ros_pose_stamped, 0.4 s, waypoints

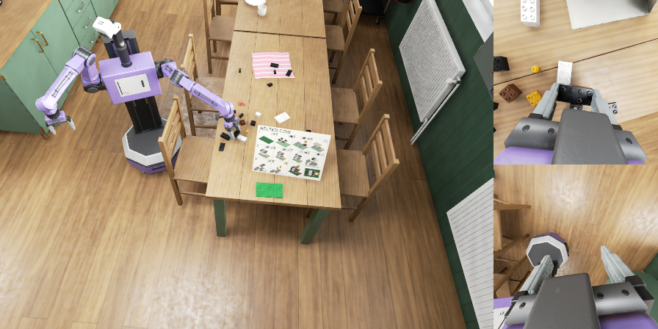R 399 -431 959, 0 0 -100, 0 -100 0, 94. L 638 533 821, 26 21 -94, 63 -78 0, 62. Base. Camera 1845 95 2431, -50 22 -84, 35 94 4
right_pose: {position: {x: 0.3987, y: -0.4308, z: 0.9586}, orientation: {x: 1.000, y: 0.000, z: 0.000, w: 0.000}}
right_gripper: {position: 0.0940}
left_pose: {position: {x: 0.6379, y: 0.5328, z: 0.8205}, orientation: {x: -0.929, y: -0.330, z: -0.160, w: 0.059}}
left_gripper: {position: 0.0623}
base: {forward: 0.0000, left: 0.0000, turn_left: 0.000}

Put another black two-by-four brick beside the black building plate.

right_pose: {position: {x: 0.3986, y: -0.4306, z: 0.9586}, orientation: {x: 1.000, y: 0.000, z: 0.000, w: 0.000}}
left_pose: {position: {x: 0.6790, y: 0.5004, z: 0.7974}, orientation: {x: -0.934, y: -0.312, z: -0.165, w: 0.057}}
left_gripper: {position: 0.0525}
